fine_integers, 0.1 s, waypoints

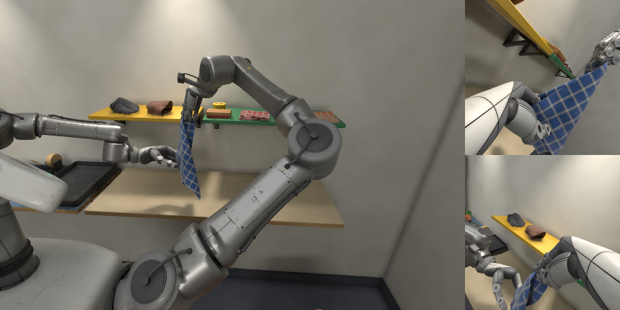R 588 -169 391, 10 33 -94, 92 32 21, 0, tips 19 54 132, 28 59 137, 6 47 131, -12 51 132. L 582 -123 219, -44 -86 -26, -89 45 0, 14, tips 16 -35 134, 25 -66 135, 6 -66 135, -11 -66 131. Base. Camera -194 -364 622, 91 4 -42, 5 -100 2
58771,-16899,39138,-16968,-24678,-5019,0,1924,5378,13216,2786,5914,13714,575,4694,13089,-1165,5133,13176,58193,-12271,21937,9961,-16183,7640,1401,1603,-3539,13441,2458,-6569,13500,616,-6551,13524,-1138,-6609,13143,0,0,0

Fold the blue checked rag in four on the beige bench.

58778,-16911,39151,-16977,-24674,-5019,0,2242,8258,11559,1946,3302,12501,543,4442,12917,-1166,5129,13177,58349,-11809,22024,9955,-16188,7644,1376,1619,-3563,13388,2456,-6577,13499,614,-6564,13526,-1136,-6616,13140,23,-1,1
